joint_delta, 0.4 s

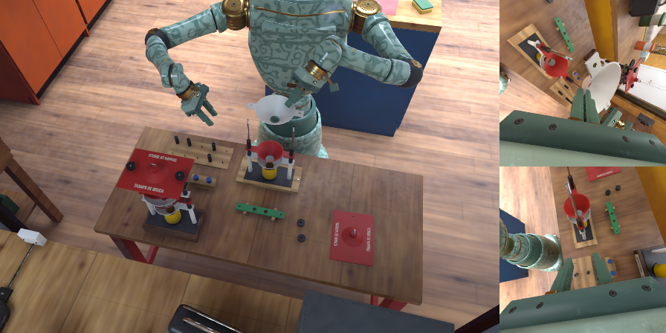R joints 76 68 -56 103 -102 100 -79, 479 -290 301, 8 52 -85, 99 -15 0, 36. L joints 94 28 -66 117 99 -90 -29, 479 -19 391, 41 -55 -73, 43 -58 69, 1. Torso joints 305. Base. Camera 1405 -39 1365, -56 -8 -82, -9 100 -3

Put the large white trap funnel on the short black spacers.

R499501500500501499500500 L430480474486401542475499 B500500500
